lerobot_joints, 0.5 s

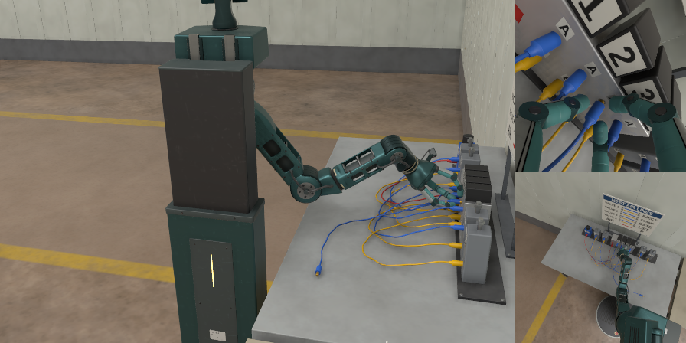R joints 77 28 93 23 -80 65, 228 -601 111, -7 -84 -54, -88 -20 42, 28, tips 0 -24 152, 18 10 151, -20 12 153. Torso joints 663. Base. Camera -1352 -496 874, 87 27 -40, 28 -96 -4
{"j1.pos": 76.5, "j2.pos": 28.1, "j3.pos": 92.6, "j4.pos": 22.8, "j5.pos": -79.8, "j6.pos": 64.5, "grip.pos": 19, "thumb_x.pos": 0.0, "thumb_y.pos": -23.6, "thumb_z.pos": 152.5, "index_x.pos": 17.5, "index_y.pos": 10.1, "index_z.pos": 151.3, "middle_x.pos": -20.2, "middle_y.pos": 11.7, "middle_z.pos": 152.5, "t1.pos": 662.7, "forward.pos": 0.0, "left.pos": 0.0, "turn_left.pos": 0.0}

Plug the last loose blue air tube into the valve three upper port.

{"j1.pos": 76.8, "j2.pos": 24.4, "j3.pos": 95.5, "j4.pos": 23.9, "j5.pos": -76.6, "j6.pos": 60.6, "grip.pos": 23, "thumb_x.pos": 0.0, "thumb_y.pos": -23.8, "thumb_z.pos": 152.6, "index_x.pos": 23.8, "index_y.pos": 13.9, "index_z.pos": 153.5, "middle_x.pos": -20.7, "middle_y.pos": 11.8, "middle_z.pos": 152.7, "t1.pos": 662.7, "forward.pos": 0.0, "left.pos": 0.0, "turn_left.pos": 0.0}
